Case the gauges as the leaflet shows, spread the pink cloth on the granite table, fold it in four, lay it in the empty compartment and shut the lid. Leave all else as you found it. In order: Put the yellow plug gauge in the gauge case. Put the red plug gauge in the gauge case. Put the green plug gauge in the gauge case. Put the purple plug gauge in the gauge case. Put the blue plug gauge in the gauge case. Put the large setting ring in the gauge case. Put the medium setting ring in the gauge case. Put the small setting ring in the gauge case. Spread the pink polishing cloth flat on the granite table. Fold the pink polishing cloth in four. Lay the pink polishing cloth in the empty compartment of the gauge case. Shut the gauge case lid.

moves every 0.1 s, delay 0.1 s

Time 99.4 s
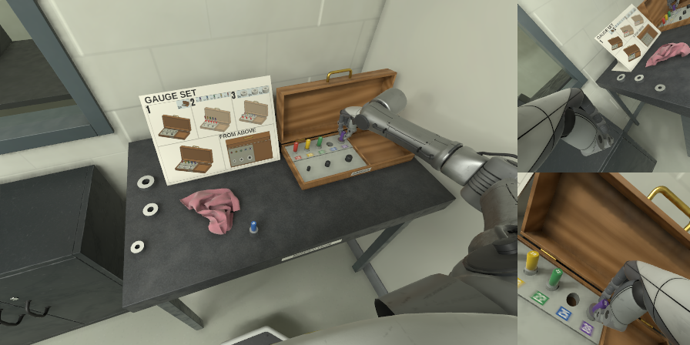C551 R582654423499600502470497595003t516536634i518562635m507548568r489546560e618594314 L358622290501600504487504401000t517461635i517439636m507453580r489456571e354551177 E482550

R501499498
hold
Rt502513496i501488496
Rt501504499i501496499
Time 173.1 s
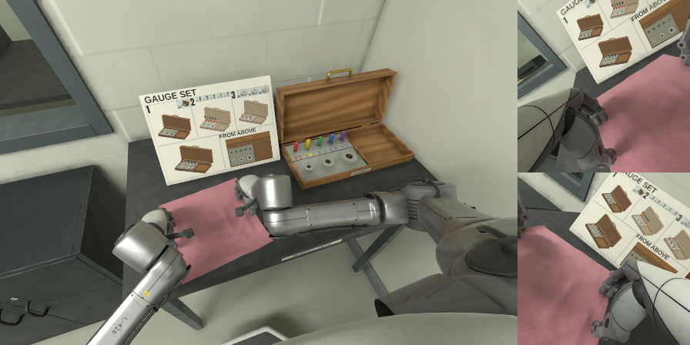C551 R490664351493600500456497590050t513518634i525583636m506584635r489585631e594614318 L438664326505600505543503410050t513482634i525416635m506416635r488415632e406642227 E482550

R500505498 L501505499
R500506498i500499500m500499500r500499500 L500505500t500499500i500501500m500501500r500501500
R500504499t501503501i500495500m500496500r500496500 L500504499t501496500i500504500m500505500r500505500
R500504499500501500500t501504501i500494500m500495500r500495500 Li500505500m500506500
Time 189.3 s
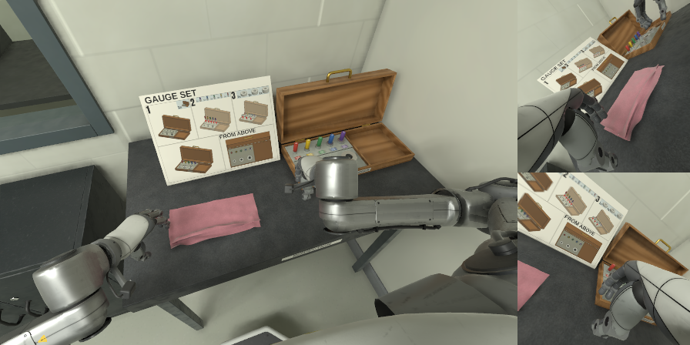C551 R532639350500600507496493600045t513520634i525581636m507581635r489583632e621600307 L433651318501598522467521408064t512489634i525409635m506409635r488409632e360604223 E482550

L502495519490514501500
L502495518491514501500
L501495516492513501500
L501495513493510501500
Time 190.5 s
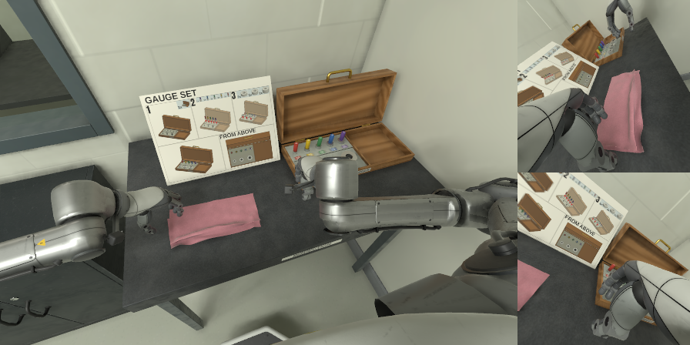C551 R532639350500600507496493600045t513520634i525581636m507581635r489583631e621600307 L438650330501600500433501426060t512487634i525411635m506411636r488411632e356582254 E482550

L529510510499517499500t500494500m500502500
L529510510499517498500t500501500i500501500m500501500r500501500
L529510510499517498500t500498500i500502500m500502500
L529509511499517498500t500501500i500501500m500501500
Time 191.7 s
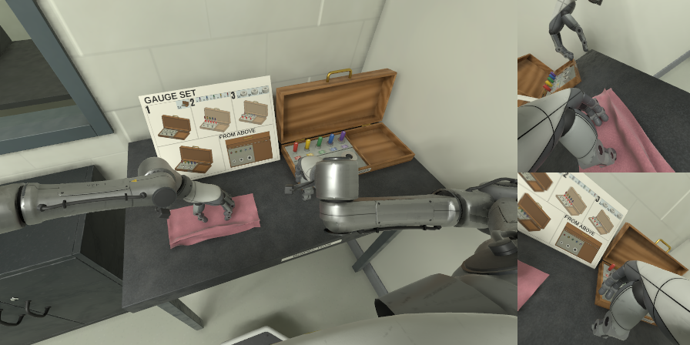C551 R532640350500600507496493600045t513520634i525581636m507581635r489583632e621600306 L468666341504600493403503476049t513482634i525417635m506417635r489416632e380580289 E482550

L499503498500500499500i500505500m500505500r500506500
Lt501496500i500505500m500505500r500506500
Lt501496500i500505500m500505500r500506500
L500503498500500498500t501495500i500505500m500505500r500506500
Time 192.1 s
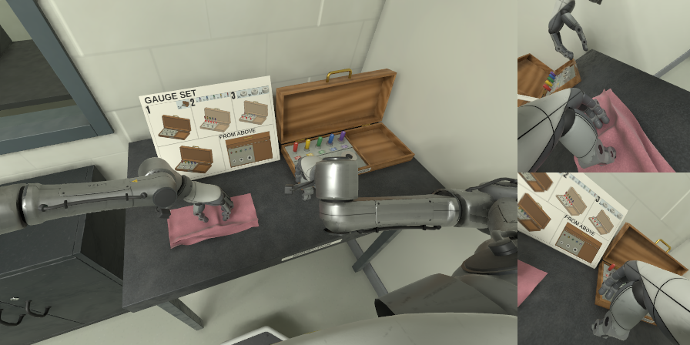C551 R532640350500600507496493600045t513520634i525581636m507581635r489583632e621600307 L468666341504600493403502476040t514480634i525424635m506423635r489423632e380580289 E482550

Li500505500m500505500r500506500
Lt501495500i500505500m500505500r500506500
L499504498t501495500i500505500m500505500r500506500
L499504498501500498500t501495500i500505500m500505500r500506500
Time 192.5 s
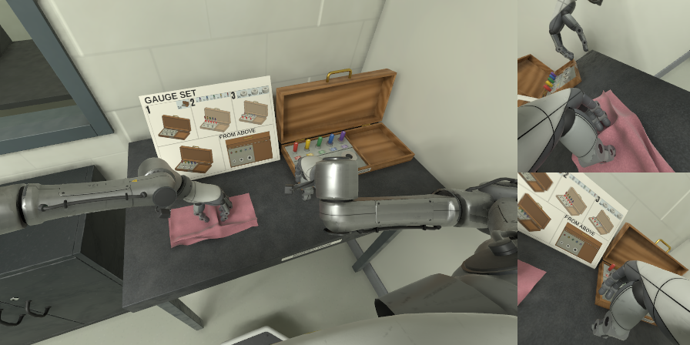C551 R532640350500600507496493600045t513520634i525581636m507581635r489583631e621600307 L468666341505600494403503476031t514477634i525430635m506430636r489430632e380580289 E482550

Lt501495500i500505500m500506500r500506500
L499504498500500498500t501495500i500505500m500506500r500506500
L500504498500500498500t501495500i500505500m500506500r500506500
L500504498500500498500t501495500i500505500m500506500r500506500
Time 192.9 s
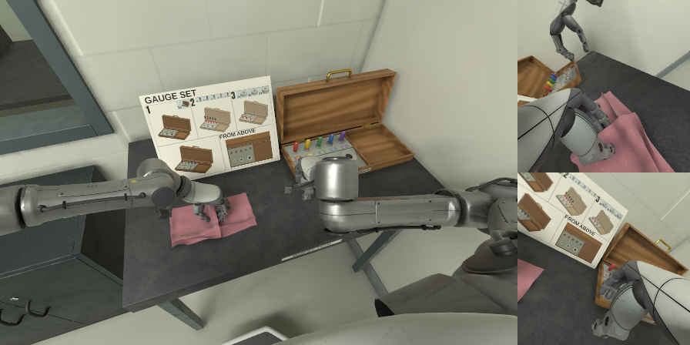C551 R532640350500600507496493600045t513520634i525581636m507581635r489583632e621600307 L468666341506600494403505477021t515473634i525436636m506436636r489438632e379580289 E482550

L499504497500500498500t501495501i500505500m500506500r500506500
Lt501495501i500506500m500506500r500506499
Lt501495501i500506500m500506500r500505499
L500504498t501493500i500506499m500506499
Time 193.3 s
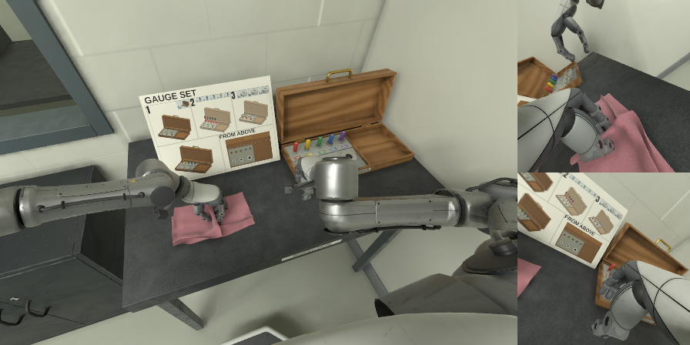C551 R532640350500600507496493600045t513520634i525581636m507581635r489583631e621600307 L467666341507600495403506477009t515468635i525442636m506444636r489445632e379581288 E482550

Lt501493500i500505499
Lt501492500
Lt501492498i499503499m500503499
Lt502480493i497510496m500506497
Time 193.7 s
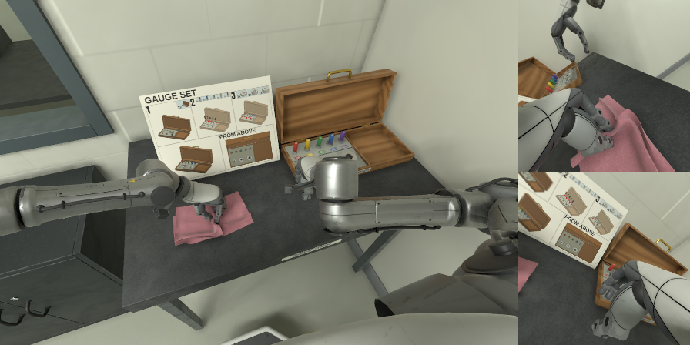C551 R532640350500600507496493600045t513520634i525581636m507581635r489583631e621600307 L468666341507600495403506477000t516464635i525447635m506447636r489448631e379581288 E482550

Lt504470488i495515493m499509495
L500504498500500499500t504468486i495516492m499510494
Lt504468487
Lt504469487i493514493
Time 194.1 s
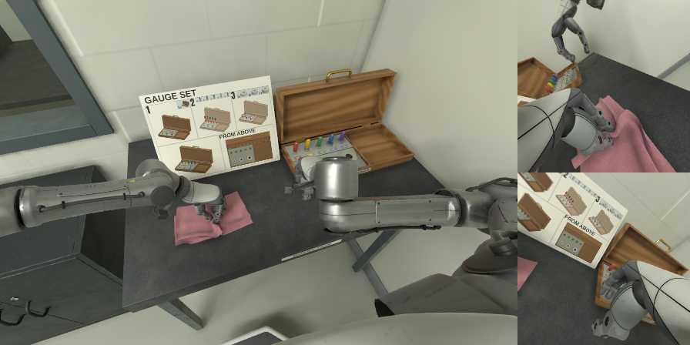C551 R532640350500600507496493600045t513520634i525581636m507581635r489583632e621600307 L468666341508600495403507477000t517461635i527449635m508448636r489448631e379581288 E482550

Lt504470487m497510495
Lt504470487
L499502497500499500500t504470487
L500495497501496501500t504470487
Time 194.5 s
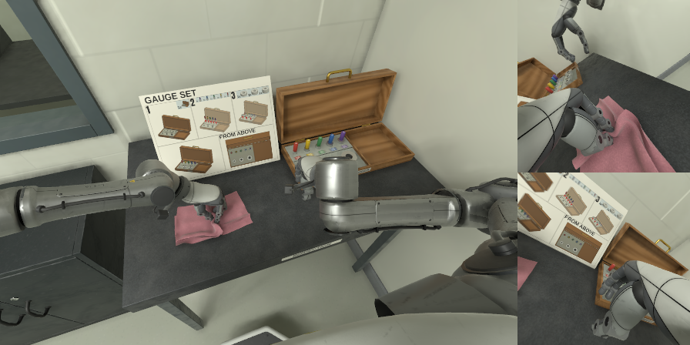C551 R532639350500600507496493600045t513520634i525581636m507581635r489583632e621600307 L468666341508600495403507477000t517461634i526448635m506448636r489448631e379581288 E482550

L502486496501494503500t503470487
L505475495502492504500t503470487
L505470494503491504500t503470487
L504474495503492504500t503470487
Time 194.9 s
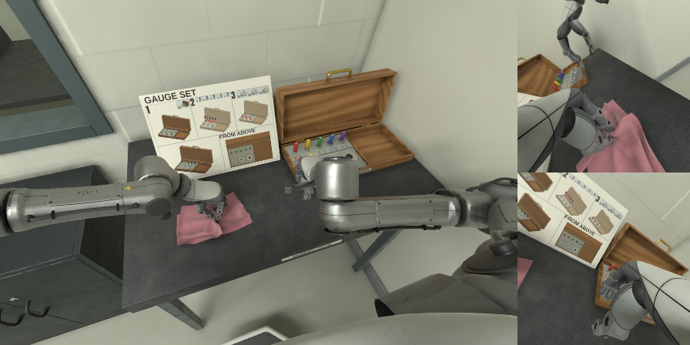C551 R532639350500600507496493600045t513520634i525581636m507581635r489583631e621600306 L469658340504600497406503467000t517460634i527448635m506448636r489448631e377579286 E482550

L503482496502494503500t503470487
L501491498t503470487
L500497499500499500500t503470487
Lt503470487
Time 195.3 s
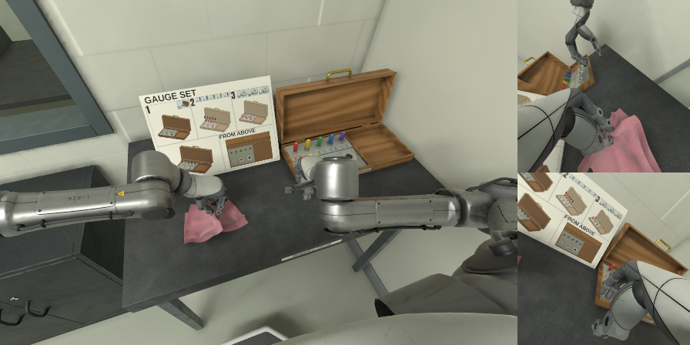C551 R532639350500600507496493600045t513520634i525581636m507581635r489583631e621600307 L470652339500600500408500460000t517460634i527448635m506448636r489448631e375579285 E482550

Lt503470487
Lt503470487
Lt503470487
L500500498t503470487
L499500497t503470487
Lt503470487
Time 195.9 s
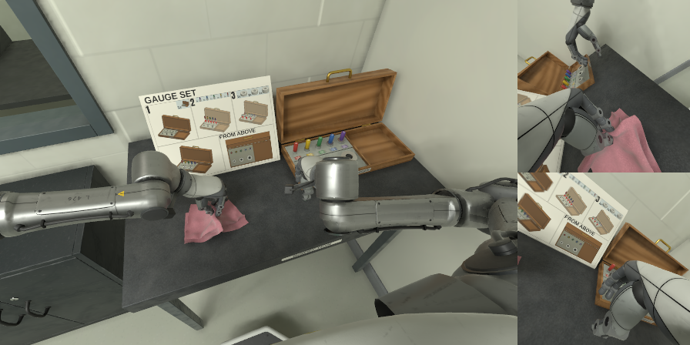C551 R532639350500600507496493600045t513520634i525581636m507581635r489583631e621600306 L470652339500600500408500460000t517460634i527448635m506448636r489448631e375579284 E482550

Lt503470487
Lt503470487
Lt503470487
Lt503470487
Lt503470487
L501498499500499500500t503470487
L503491497499493502500t503470487
L505484494497488503500t503470487
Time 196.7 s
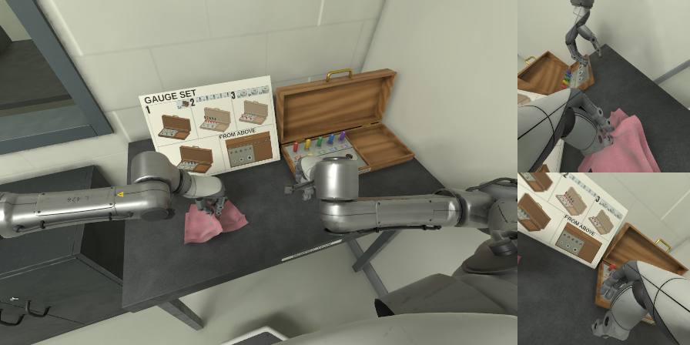C551 R532640350500600507496493600045t513520634i525581636m507581635r489583631e621600306 L470652339500600500408500460000t517460634i527448635m506448636r489448631e375579284 E482550

L507479493497484503500t503471487
L508477493497482504500t503471487
L508477493496482505500t503471487
L508477493496482505500t503471488
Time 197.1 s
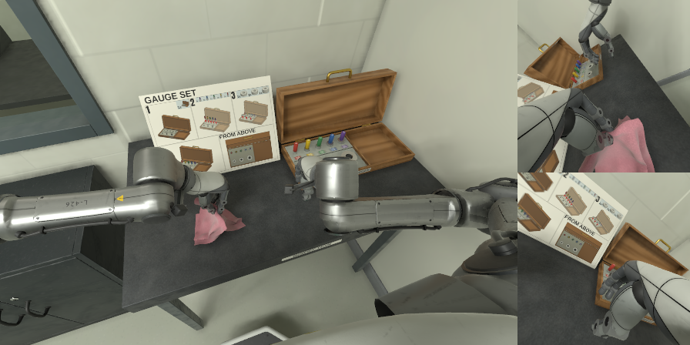C551 R532639350500600507496493600045t513520634i525581636m507581635r489583631e621600307 L473644336496600494420494440000t517460634i527448635m506448636r489448631e376581284 E482550

L508477493496483504500t503471488
L508478493496483504500t503471488
L508480494496483505500t503471488e515489518
L509487498494484506500t503471488
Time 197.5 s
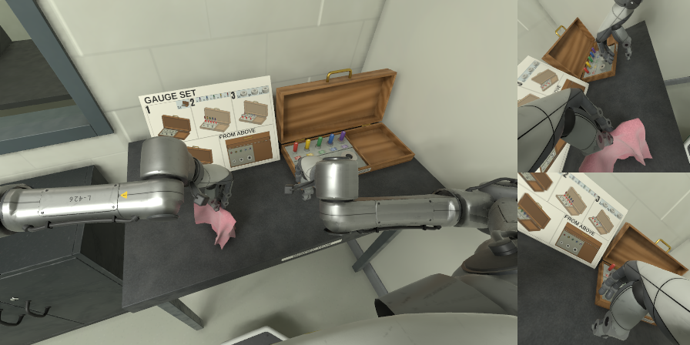C551 R532640350500600507496493600045t513520634i525581636m507581635r489583632e621600306 L476634333493599486440485422000t517460634i527448635m506448636r489448631e380580289 E482550

L510505506491489507500t503471487
L511522515490495507500t503471487
L512529522490499506500t503471487
L514528526491500505500t503471487
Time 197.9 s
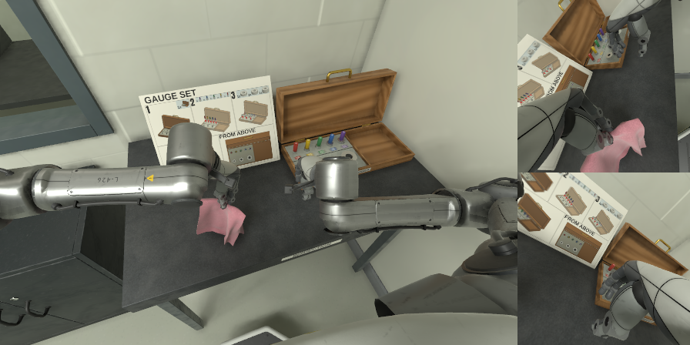C551 R532639350500600507496493600045t513520634i525581636m507581635r489583631e621600307 L480636336486595473456470415000t517460634i527448635m506448636r489448631e391578298 E482550

L516523529493500504500t503471487
L516520531495500503500t503471487
L516521531497500502500t503471487
L515522530498500501500t503471487
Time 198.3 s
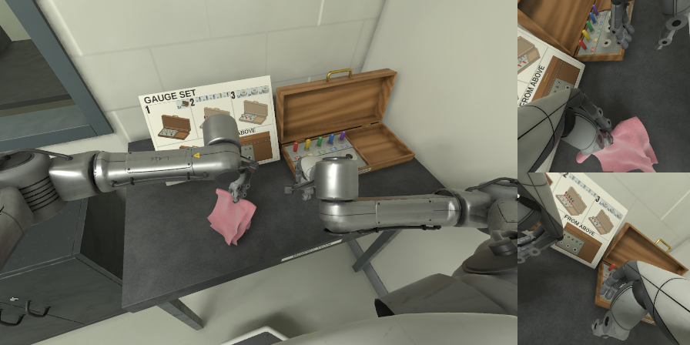C551 R532639350500600507496493600045t513520634i525581636m507581635r489583631e620600306 L487647348480590460459456420000t517460634i527448635m506448636r489448631e407579306 E482550

L514524528499500501500t503471487
L512526526499500501500t503471487
L511525524500501501500t503471487
L511521521500501501500t503471487
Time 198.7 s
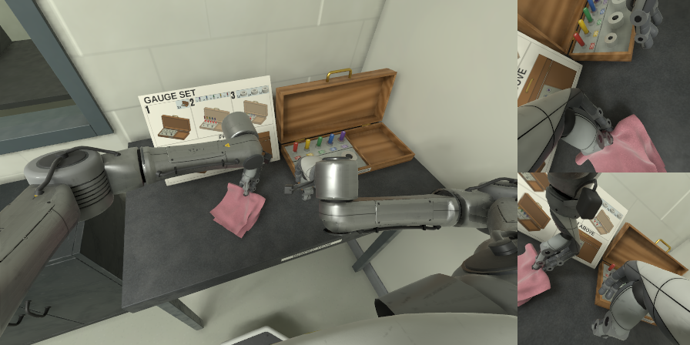C551 R532639350500600507496493600045t513520634i525581636m507581635r489583632e620600306 L493658361478587455460450423000t517460634i527448635m506448636r489448631e424583310 E482550

L509514517t503471487
L506508512t503472488m500509495
L502503506t501483493i497505497m501500498r500493501
L500499501t499502498i500488501m501487499r500487501
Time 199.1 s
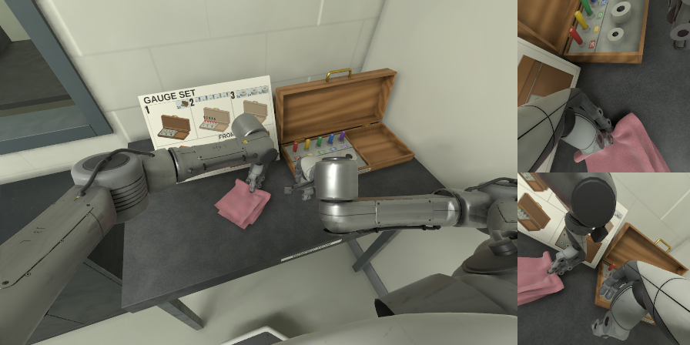C551 R532639350500600507496493600045t513520634i525581636m507581635r489583631e620600306 L497665369477586454460449424000t517460634i527448635m506448636r489448631e438585310 E482550

L499497499t498515500i500479501m500481500r500478500
L499497499t497519501i500478500m500477500r500484500
Li499482499m500485500r500489500
L499499499t499506500i499485499m500489500r500494500
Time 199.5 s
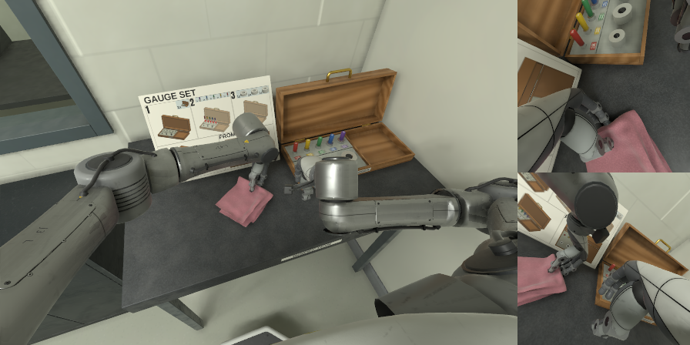C551 R532639350500600507496493600045t513520634i525581636m507581635r489583631e620600307 L498664369477587455460450423022t515470634i526433635m506432635r489429631e439585311 E482550

Lt500501500i498488500m500491501
L499500499i499490501
L498499499m500493502
L498499499i500492502
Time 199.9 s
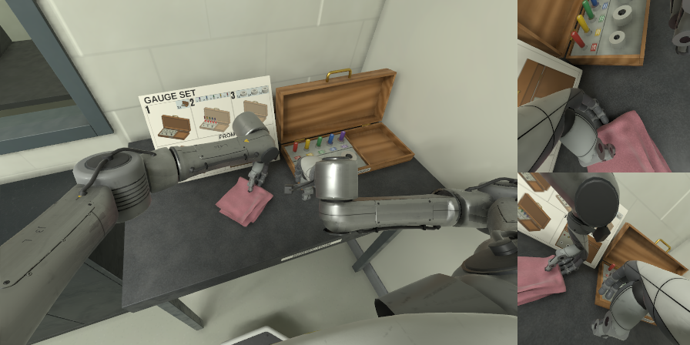C551 R532639350500600507496493600045t513520634i525581636m507581635r489583631e620600307 L498664370477587456460450423036t514476634i524423633m506424634r489423631e438585311 E482550

Li501493502m500495502
L499499499i501494502
Li501494502
L500498500i501495502m500498502
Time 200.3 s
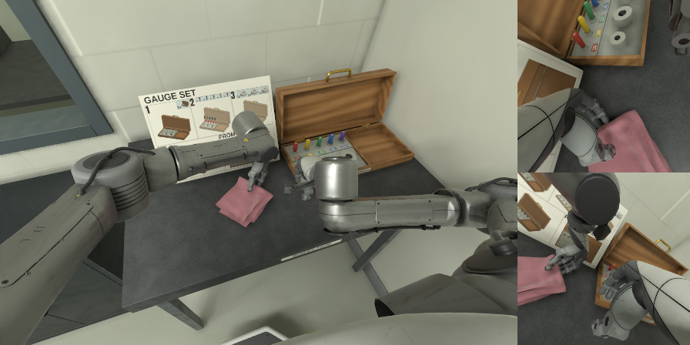C551 R532639350500600507496493600045t513520634i525581636m507581635r489583632e620600307 L497663370477587456460450423039t514476634i524421635m506421635r489423631e438585311 E482550

L503495506i501496502m500499501
L505489510
L505477508502499499500i501499500m500503499e504485505
L500466502505498498500i500505499m500504499
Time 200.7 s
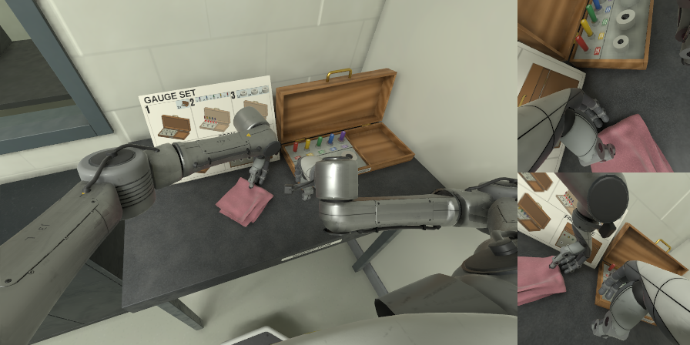C551 R532639350500600507496493600045t513520634i525581636m507581635r489583632e620600306 L499661372477587455460450423041t514476634i525417637m506419637r489423631e442583311 E482550

L487461493507498497500i500506499
L474464484507497497500
L462475477507497497500i500502499
L457486473506498497500
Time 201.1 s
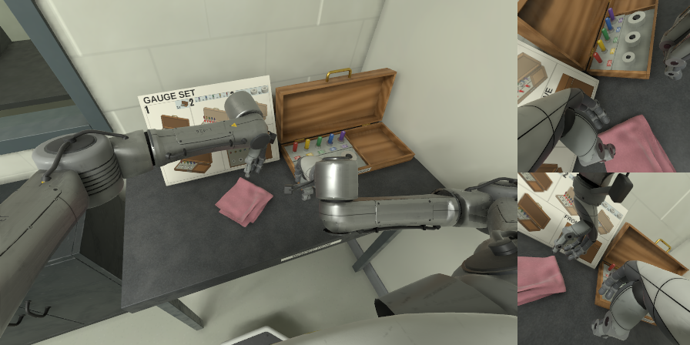C551 R532639350500600507496493600045t513520634i525581636m507581635r489583632e620600306 L494646371482591464461459417037t514476634i525423636m506423636r489423631e424576312 E482550

L455491472506498497500e441501478
L455492472505497497500e443500474
L454493471505497497500e447502470
L454493471506498497500e449502466
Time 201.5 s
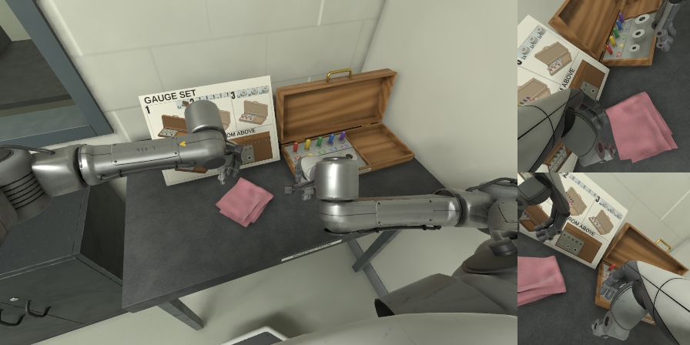C551 R532639350500600507496493600045t513520634i525581636m507581635r489583631e621600306 L476641360487596473463471412036t514476634i525423635m506423636r489423631e398576303 E482550

L454492471506498497500
L454493472505498497500
L454493472505497498500
L454493472506497498500
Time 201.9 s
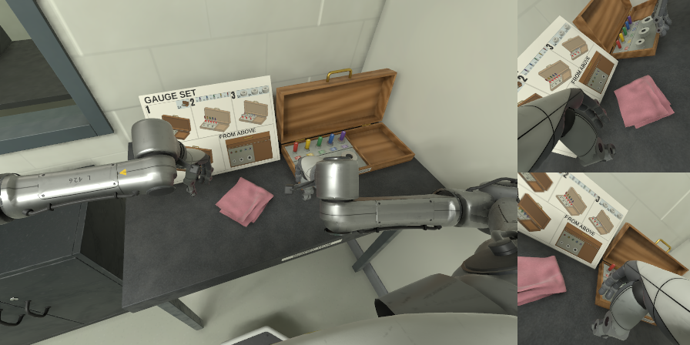C551 R532639350500600507496493600045t513520634i525581636m507581635r489583632e621600306 L457638349493598483465481408036t514476634i525423635m506423636r489423631e376577286 E482550

L454493471506498497500
L454492471506498497500e465489447
L455493472506498497500e469486446
L458494474505498498500
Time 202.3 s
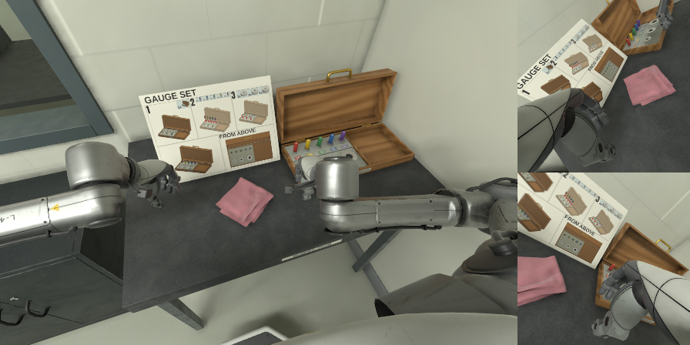C551 R532639350500600507496493600045t513520634i525581636m507581635r489583632e621600306 L437634338497600493468492406036t514476634i525423635m506423636r489423631e359575264 E482550

L468495480504498498500
L479496487503499499500
L490498493
hold
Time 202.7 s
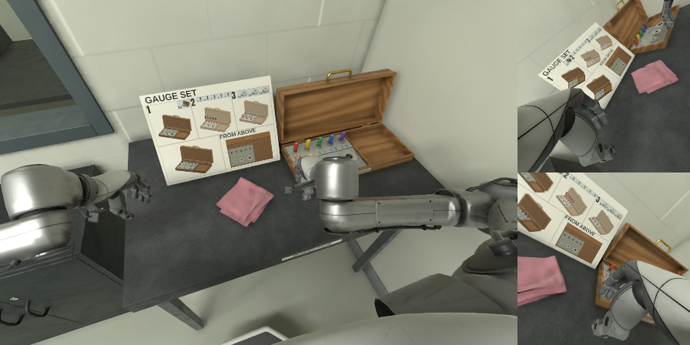C551 R532639350500600507496493600045t513520634i525581636m507581635r489583631e621600307 L423632330500600500470500405036t514476634i525423635m506423636r489423631e351570246 E482550

hold
hold
hold
hold
hold
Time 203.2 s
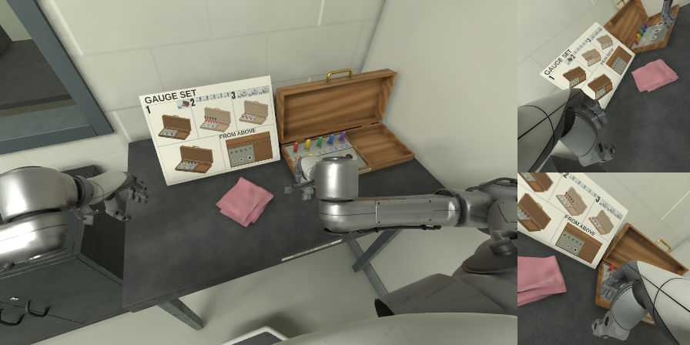C551 R532639350500600507496493600045t513520634i525581636m507581635r489583632e621600307 L422632329500600500470500405036t514476634i525423635m506423636r489423631e350570245 E482550

L501499500
hold
hold
R499500500500501500500r500499500
R492502504500504501500t500499500i500501500m500501500r500501500
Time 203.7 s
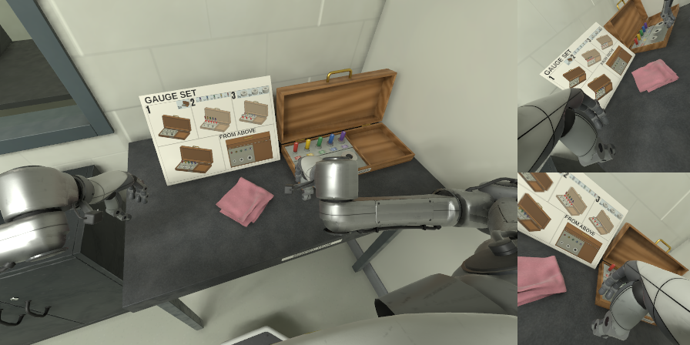C551 R532640350500600507496493600045t513520634i525581636m507581635r489583632e621600307 L422632330500600500470500405036t514476634i525423635m506423636r489423631e350570245 E482550

R482504508500508501500
R473507513500513501500r500501500
R466509516500516502500
R463509517500517502500e444526520
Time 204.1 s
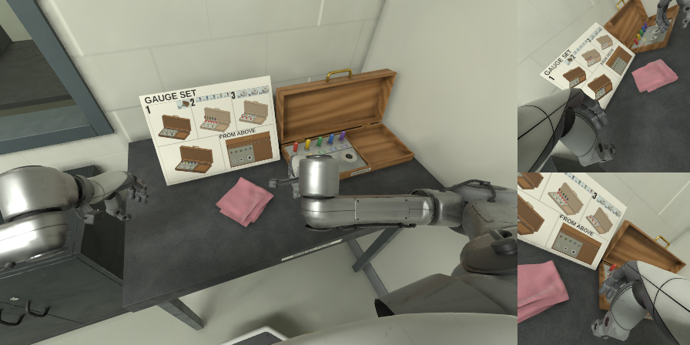C551 R525642354499600507508493599047t513519634i525582636m507582635r489583631e610608312 L422632330500600500470500405036t514476634i525423635m506423636r489423631e350570245 E482550

R463509517500518502500e444521518
R465511517500518502500
R467514516500517502500
R472520514500517502500
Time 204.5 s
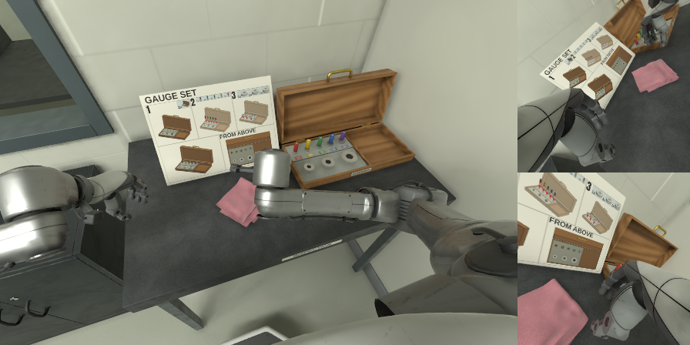C551 R509647362498600506535495594047t513519634i525582636m507582635r489583631e586618318 L422632330500600500470500405036t514476634i525423635m506423636r489423631e350570245 E482550

R478524513500516502500
R486524509500511502500e475508498
R493522505501507501500e488505497 L501499499
R499520502e495505496
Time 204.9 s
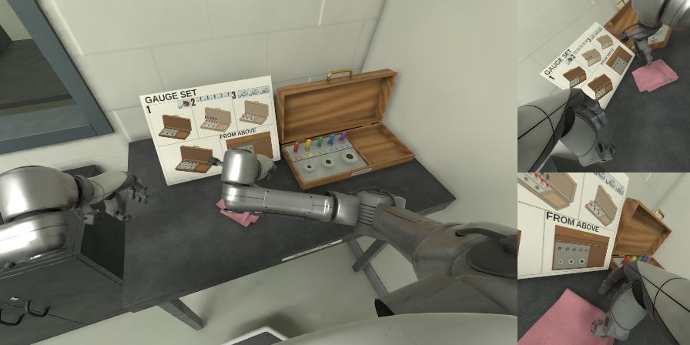C551 R499657368497600505555497584047t513519634i525582636m507582635r489583631e570624318 L423632329500600500470500405036t514476634i525423635m506423636r489423631e351570245 E482550

R501518500e499505495
R501517499e501504496
R501515499500500501500t500503500i500497500m500498500r500498500e500502497
R500508498t501506500i500494500m500495500r500495500
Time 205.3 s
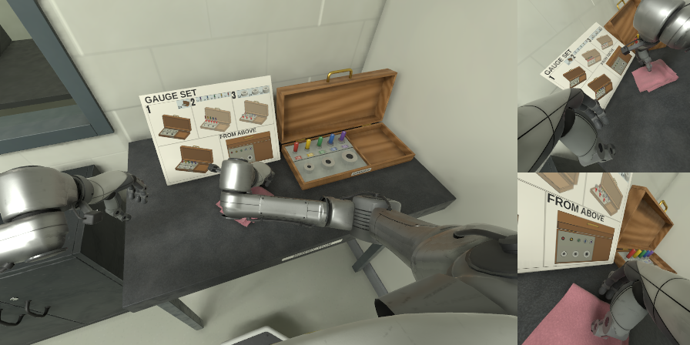C551 R498665369497600506557497582047t513519634i525582636m507582635r489583631e568626316 L422632329500600500470500405036t514476634i525423635m506423636r489423631e350569245 E482550

R500506497t501505500i500494500r500495500
R500506498501500499500t501505500i500494500m500495500r500495500
R500506498t501504500i500493500m500495500r500495500
R500506497i500493500m500495500r500495500
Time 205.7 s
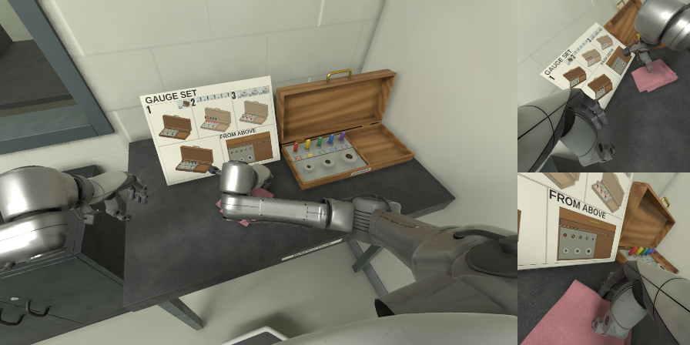C550 R497666368495600506557498582037t514524634i525576636m507577635r489578631e568626317 L422632330500600500470500405036t514476634i525423635m506423636r489423631e350570246 E482550

R500506497t500503500i500493499m500495500r500495500
R499506497t500503500i500493499m500495500r500495500
R499505497502501499500i500494500m500495500r500495500
R499505497t500501501m500495500r500494500
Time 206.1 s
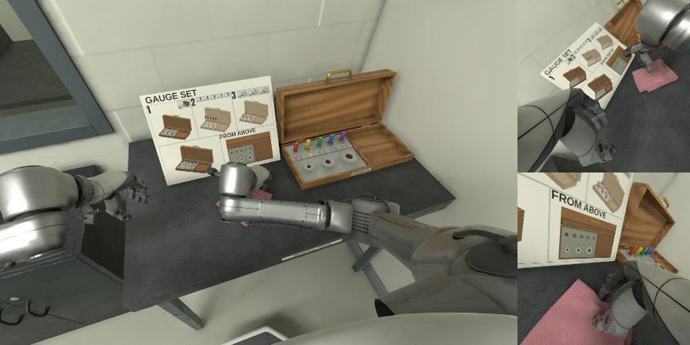C550 R496666367496600506557497582025t515528633i525567635m506571635r489572632e568627316 L422632330500600500470500405036t514476634i525423635m506423636r489423631e350570245 E482550

R499505497502500498500t500501501i500495500m500495500r500494500
R499505496t500501501i500494500m500495500r500494500
R499505496t500502501i500494500m500495500r500494500
R499505497501500499500t500501501i500494500m500495500r500494500
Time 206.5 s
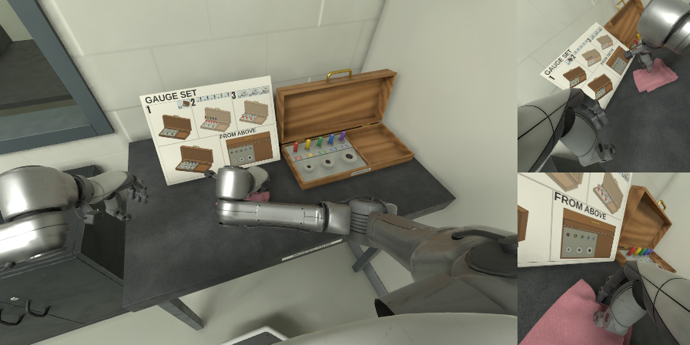C550 R496666366497600508557495582014t516533633i525561636m506565636r489565632e567627315 L422632330500600500470500405036t514476634i525423635m506423636r489423631e350570245 E482550

R499505497502500498500t500501501i500493499m500494500r500494500
R499505497t500501501i500493498m500494499r500494500
R499505497t500501501i500494498m500494499r500494500
R499506497t500502501i499498499m500494499r500494499
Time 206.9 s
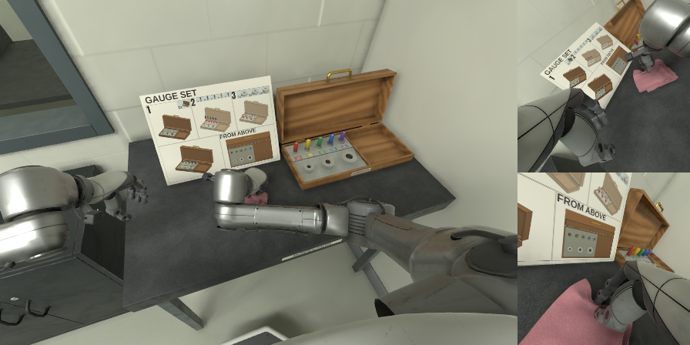C550 R495666365498599510557493582004t516538633i526556636m507559636r489557632e565628315 L422632330500600500470500405036t514476634i525423635m506423636r489423631e350570245 E482550

R500506497t500498501m500494500
R500506497t500504499i498495498m500497498r500497499
Rt501515495i497487496m499493496
Rt503525490i496482493m499491495
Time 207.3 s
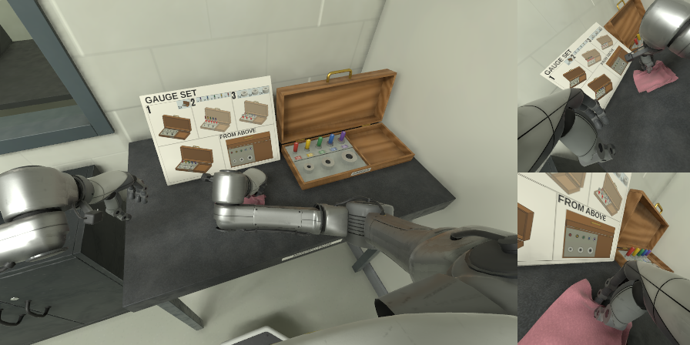C550 R494666365498599511557492582003t517538634i525557636m507557637r489553631e565628315 L422632330500600500470500405036t514476634i525423635m506423636r489423631e350570245 E482550

Rt503527489i495481492m499489495
Rt503527489i497482492
Rt503527488
Rt503528489m499489495
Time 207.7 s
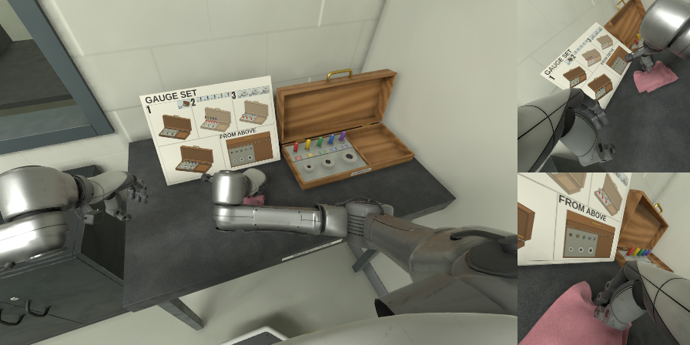C550 R494666364498599511557492582000t517539634i526553635m507557636r489553632e565628315 L422632330500600500470500405036t514476634i525423635m506423636r489423631e350570245 E482550

Rt503528488i497482492
R502504498499500500500t503528488
R504498498t503528488
R505490499t503528489
R505479499t503528489e495509489
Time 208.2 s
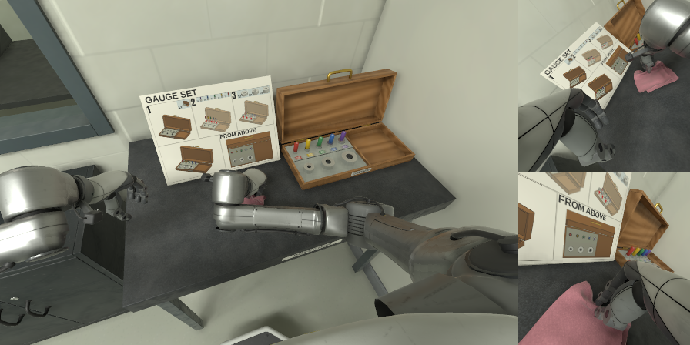C551 R495665364498599510557493582000t517539634i524554636m506556636r489552632e565628314 L422632330500600500470500405036t514476634i525423635m506423636r489423631e350570245 E482550

R506471499t503528489e477529461
R508470498t503529488e465534450
R509472498t503529488e465523459
R508478499t503529488m499489494e473512475
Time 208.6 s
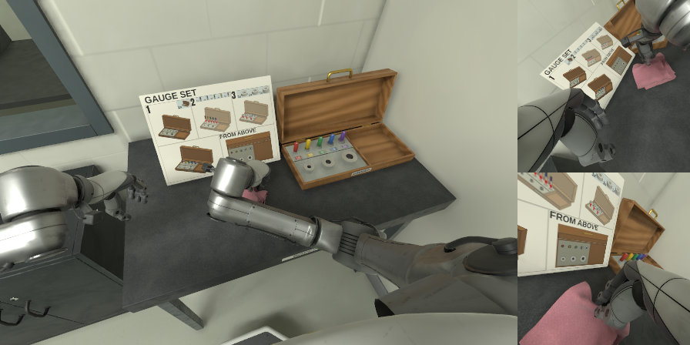C551 R497654364498600509557494582000t517539634i524554636m506557636r489552631e557637301 L422632329500600500470500405036t514476634i525423635m506423636r489423631e350569245 E482550

R506485500t503529488e481506485
R504493501t503529488e489503493
R502497500t503528488
Rt503528488
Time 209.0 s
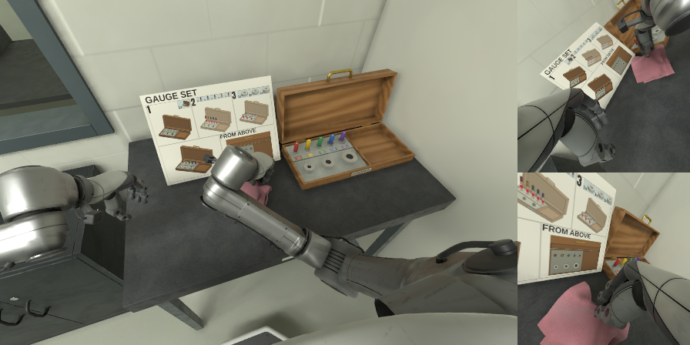C551 R499648364498600509557493582000t517540634i524555636m505557636r489552631e549641294 L422632330500600500470500405036t514476634i525423635m506423636r489423631e351570245 E482550

Rt503528488
Rt503529488
Rt503529488
R504499499t503528488
